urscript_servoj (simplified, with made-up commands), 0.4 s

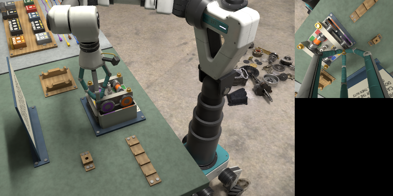R joints 98 40 -84 100 -85 98 -129, 496 -109 132, 0 0 -100, 99 16 0, 11, tips 0 -12 200, 11 6 201, -10 7 200. Torso joints 332. Camera 760 571 777, -42 -60 -68, -82 57 0
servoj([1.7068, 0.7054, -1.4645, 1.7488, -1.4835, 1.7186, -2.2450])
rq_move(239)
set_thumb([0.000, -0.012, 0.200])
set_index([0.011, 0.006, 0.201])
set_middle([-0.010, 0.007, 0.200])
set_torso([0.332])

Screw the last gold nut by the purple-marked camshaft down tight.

servoj([1.7502, 0.7068, -1.5095, 1.7452, -1.4547, 1.6961, -1.2259])
rq_move(255)
set_thumb([0.000, 0.002, 0.194])
set_index([-0.010, -0.004, 0.191])
set_middle([0.008, -0.005, 0.191])
set_torso([0.328])
